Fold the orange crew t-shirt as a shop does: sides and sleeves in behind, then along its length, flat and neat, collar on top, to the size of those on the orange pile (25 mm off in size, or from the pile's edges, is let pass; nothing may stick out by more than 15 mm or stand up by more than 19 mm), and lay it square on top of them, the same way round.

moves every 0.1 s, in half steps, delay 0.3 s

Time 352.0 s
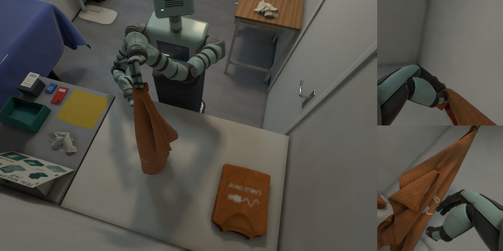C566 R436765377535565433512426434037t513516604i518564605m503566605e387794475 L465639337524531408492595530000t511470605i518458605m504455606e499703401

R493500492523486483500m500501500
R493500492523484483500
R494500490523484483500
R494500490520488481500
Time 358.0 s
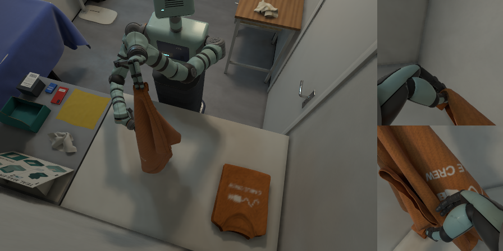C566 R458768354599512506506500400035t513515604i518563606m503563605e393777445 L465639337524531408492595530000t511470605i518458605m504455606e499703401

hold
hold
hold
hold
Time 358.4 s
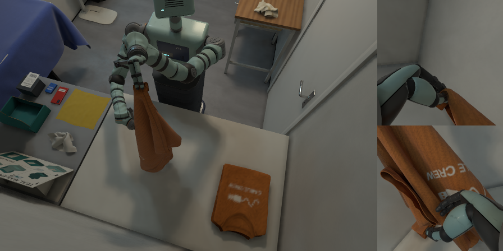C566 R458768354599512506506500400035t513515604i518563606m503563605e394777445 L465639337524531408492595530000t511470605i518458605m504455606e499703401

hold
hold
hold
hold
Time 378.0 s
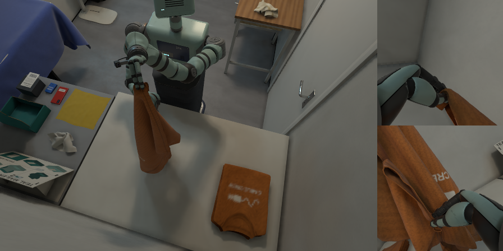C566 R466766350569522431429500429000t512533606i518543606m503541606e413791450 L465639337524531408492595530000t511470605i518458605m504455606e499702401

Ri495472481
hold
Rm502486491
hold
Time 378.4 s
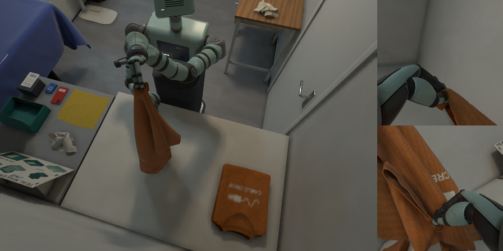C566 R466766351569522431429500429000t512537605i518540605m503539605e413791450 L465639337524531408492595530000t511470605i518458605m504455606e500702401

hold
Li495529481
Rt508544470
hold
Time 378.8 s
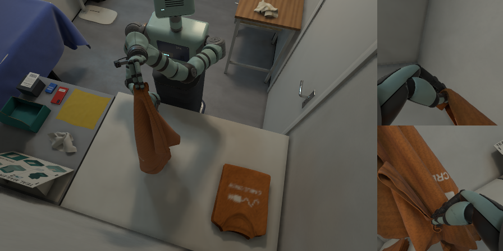C566 R466766351569522431429500429000t512537605i519540605m503538604e413791450 L465639337524531408492595530000t511470605i518458605m504455606e500702401

hold
hold
hold
hold
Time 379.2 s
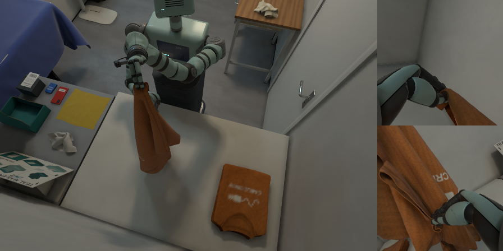C566 R466766351569522431429500429000t513537605i519541605m503538604e413791450 L465639337524531408492595530000t511470605i518458605m504455606e500702401

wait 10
R490486510500500504500e474490492
R477476517502498508500e458484492
R471474518505496507500e461484496
R471474518503496506500e464486498
R470474520502496508500
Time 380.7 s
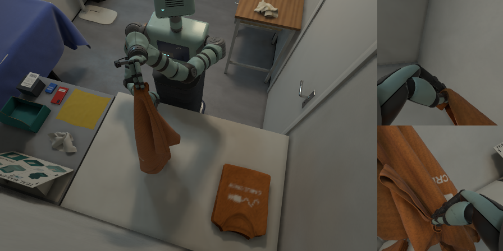C566 R465765351569523431429499429000t512537605i519540605m503538605e411790450 L465639337524531408492595530000t511470605i518458605m504455606e499703401

R471474518504496509500
R472474516504496509500
R471474518503496506500
R473474519503496506500
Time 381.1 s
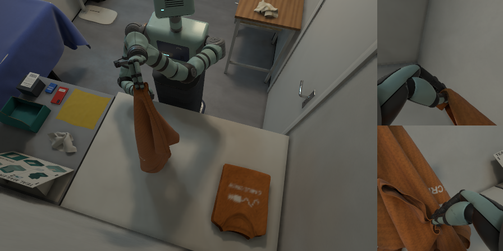C566 R457760356569529434432497427000t512537605i519540605m503538605e403787450 L465639337524531408492595530000t511470605i518458605m504455606e499703401

R474474517502496508500
R484484512501498505500
hold
hold
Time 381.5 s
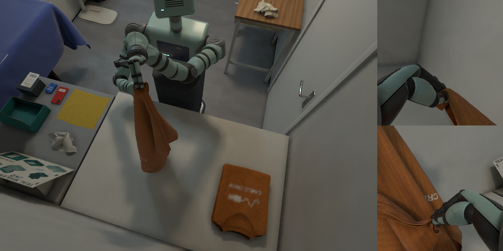C566 R451756359569534436433496425000t512537605i519540605m503538605e396784450 L465639337524531408492595530000t511470605i518458605m504455606e499703401

hold
hold
hold
hold
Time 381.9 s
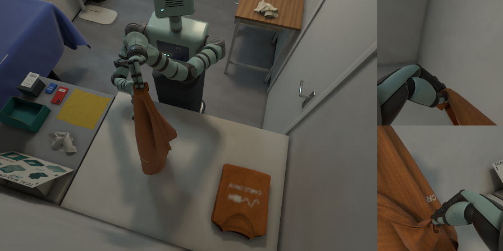C566 R449754360569536437434495425000t512537605i519540605m503538605e394783450 L465639337524531408492595530000t511470605i518458605m504455606e499703401

hold
hold
hold
hold
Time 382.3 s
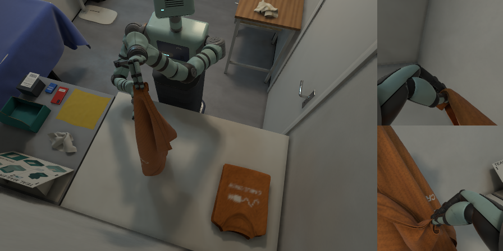C566 R449754360569536437434495425000t512537605i519540605m503538605e394783450 L465639337524531408492595530000t511470605i518458605m504455606e499703401

hold
hold
hold
hold
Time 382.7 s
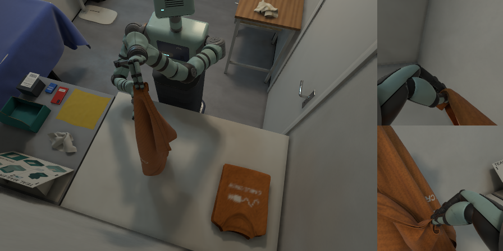C566 R449754360569536437434495425000t512537605i519540605m503538605e394783450 L465639337524531408492595530000t511470605i518458605m504455606e499703401

hold
hold
hold
hold
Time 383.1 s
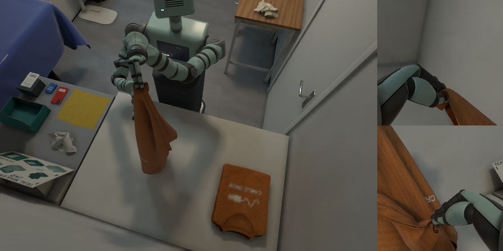C566 R449754360569536437434495425000t512537605i519540605m503538605e394783450 L465639337524531408492595530000t511470605i518458605m504455606e499703401

hold
hold
hold
hold
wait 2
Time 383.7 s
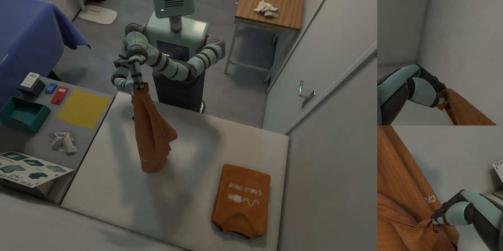C566 R449754360569536437434495425000t512537605i519540605m503538605e394783450 L465639337524531408492595530000t511470605i518458605m504455606e499703401

hold
hold
hold
hold
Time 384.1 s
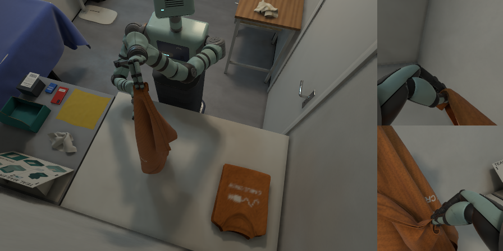C566 R449754360569536437434495425000t512537605i519540605m503538605e394783450 L465639337524531408492595530000t511470605i518458605m504455606e499703401

hold
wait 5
R487472506498500511500e478476490 L510498503500502500500
R471450511497498521500 L519498504
R464444514498498524500 L519496504500504500500
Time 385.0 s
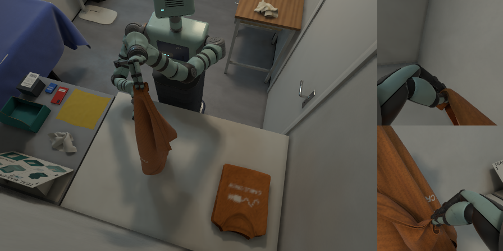C566 R449754360569536437434495425000t512537605i519540605m503538605e394783450 L465639337524531408492595530000t511470605i518458605m504455606e499703401

R464444514498500524500 L519496504
R466442515498498524500 L521498503500502500500
R465442512498498524500 L521498503500504500500
R465444512498500524500 L520496502
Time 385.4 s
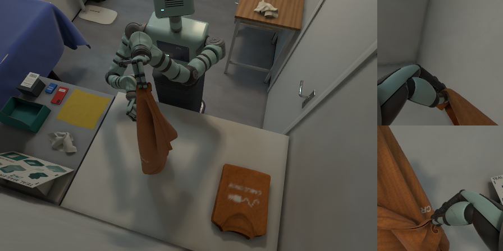C566 R443746362564543437436486425000t512537605i518540605m503538605e388776448 L467639337522531408493595531000t511470605i518458605m504455606e501704399

R467444513498500524500 L520496502499504502500
R467444513497498526500e464444498 L519498504
R464444514497498526500 L520498505500502500500
R464444514498498524500 L520496505500504500500e520502489
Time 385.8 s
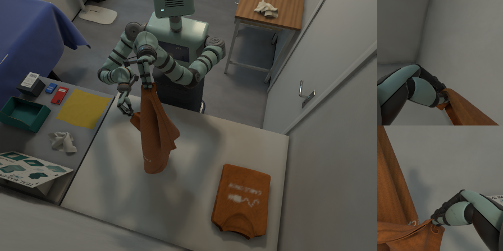C566 R435735364556553437440473425000t512537605i518540605m503538605e380766446 L471639337520531407494595531000t511470605i518458605m504455606e504706397

R467444513498500524500 L520496502500504500500e522506490
R467444513498500524500 L521498503500504500500
R469444514498500524500 L521498503500504500500
R472444512494502522500 L521498503500504500500
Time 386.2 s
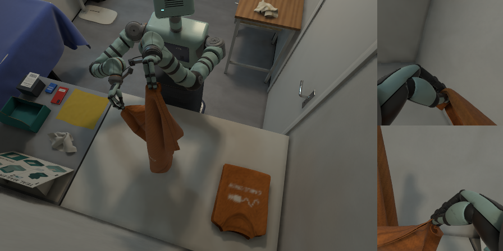C566 R425722367544563436449459425000t512537605i518540605m503539605e373754446 L475639337517531407495595531000t511470605i518458605m504455606e507708395

R477444508492504518500 L521502503502506501500
R480444507492506518500 L523502504502506501500
R482444508492506518500 L523502504502506501500
R482444508490506517500 L523502504502506501500
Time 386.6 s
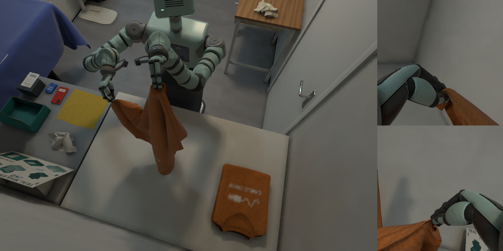C566 R418710369532567433456449427000t512537605i518540605m503539605e368743448 L479639337514532406496595531000t511470605i518458605m504455606e510710393

R479444509490508517500 L522502506502506501500
R479444509492508518500 L522502506502506501500
R482444508492506518500 L520502505502506501500
R482444508490506517500t508543471 L520502505501506498500
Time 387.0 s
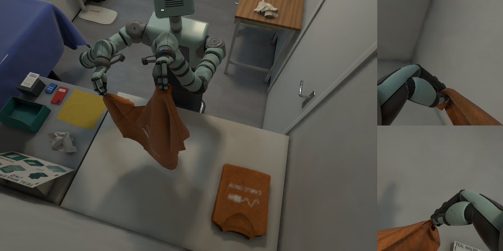C566 R413700370522567429460440431000t512538605i518540605m503539605e367735448 L483640338509533406497594533000t511470605i518458605m504455606e512713392

R479444509490506517500 L523502504500506500500
R480444507490508517500 L523502504502506501500
R482444508490508517500 L522502506502506501500
R480446507490506517500 L523502504502506501500
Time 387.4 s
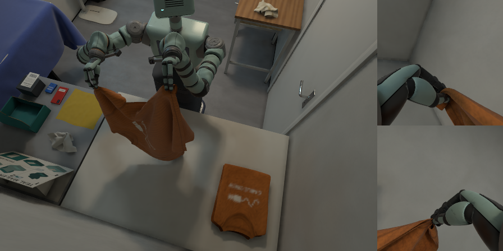C566 R407686371507563423466429438000t512538605i518540605m503539605e367728448 L487642338504534406499594534000t511470605i518458605m504456606e515715390

R479446509490506517500 L521502503503506499500
R479444509492506518500 L520502505502506501500
R482444508490506517500t508529478i496477484m501494496 L522506506502506501500
R484440504487506515500t508526480i496478485 L523526504504508500500
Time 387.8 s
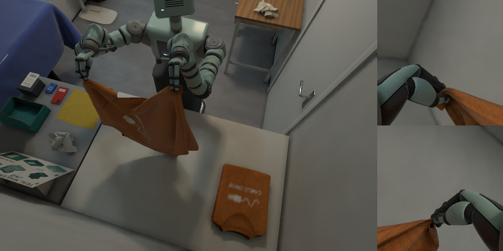C566 R402676372497559419472422444000t512539604i519541605m503537604e367722449 L491643339500535406500594535000t512470605i518458605m504456606e517718389

R489436503486506513500 L524546502505508499500
R490436501487506511500t502484506i500506503m499510505 L525554501505510499500e523552492
R490434501487506511500 L523554500507510500500
R491434504484506512500t502485505 L524554502507508500500i495529481
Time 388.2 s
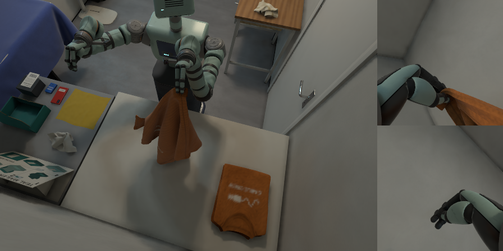C566 R396662373485550415481414453000t510553599i518536603m504531601e367716449 L495648339494538408502593537000t512470605i518458605m504456606e519721388

R489434503484506512500i500501500 L521554503507510500500
R487434502485506510500t501492503i500498498m499508502 L521554503507510500500
R489440503487504511500t501494503i500498497m499507502 L520550502507508500500
R495464504492502507500i500498497 L513530501
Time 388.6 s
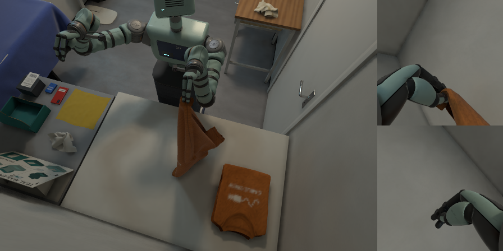C566 R394649373478541412486409461000t511549600i518541605m504533602e370710448 L499659339488541410506591541000t512470605i518458605m504456606e523733387

R500486504i501500499m498507503
Rt500489504i501503500m498508503
Rt500489505i501503500 L500496504
R501498503i501503500
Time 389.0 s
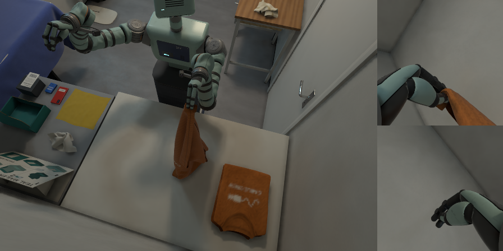C566 R391638372473532409491405469000t511550600i518537602m504534600e372706447 L503670339483545412509589544000t512470605i518458605m504456606e526742388

Rt499490504
Rt499489503i502503501
hold
Rt498490503 L502496504500502500500
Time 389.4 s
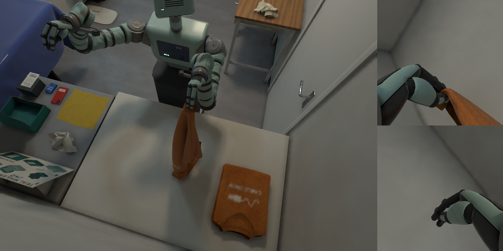C566 R391638372473532409491405469000t512549601i519538601m503537601e372706447 L503670339484545412509589544000t512470605i518458605m504456606e526742388

Ri501502501
hold
Ri501502501
Rt497491503m500504502
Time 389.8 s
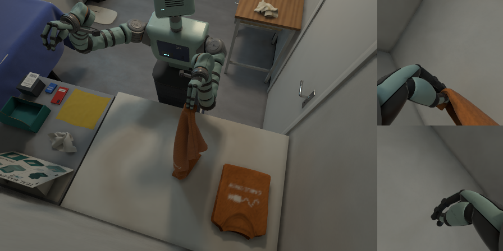C566 R391638372473532409491405469000t512548601i520539601m503538601e372706447 L503670339483545413509589544000t512470605i518458605m504456606e526742388

Ri502502501
hold
hold
hold
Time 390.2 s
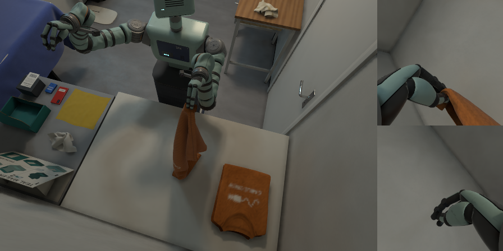C566 R391638372473532409491405469000t512548601i520539601m503538601e372706447 L503670339483545412509589544000t512470605i518458605m504456606e526742388

Ri501502501
hold
hold
Rt496492503
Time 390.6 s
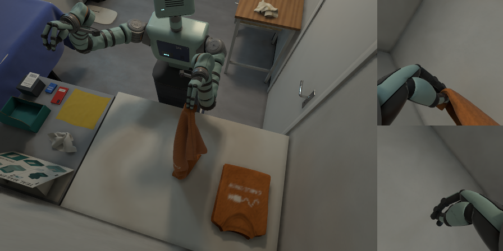C566 R391638372473532409491405469000t513548601i521539601m503538601e372706447 L503670339483545412509589544000t512470605i518458605m504456606e526742388

hold
hold
Ri501501501
hold
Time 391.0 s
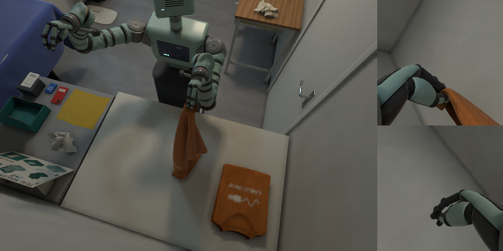C566 R391638372473532409491405469000t513548601i521540601m503538601e372706447 L503670339483545412509589544000t512470605i518458605m504456606e526742388

hold
hold
hold
hold
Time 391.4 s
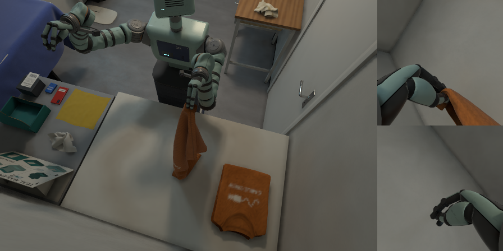C566 R391638372473532409491405469000t513547601i522540602m503538601e372706447 L503670339483545412509589544000t512470605i518458605m504456606e526742388

hold
hold
Rt496492503
hold
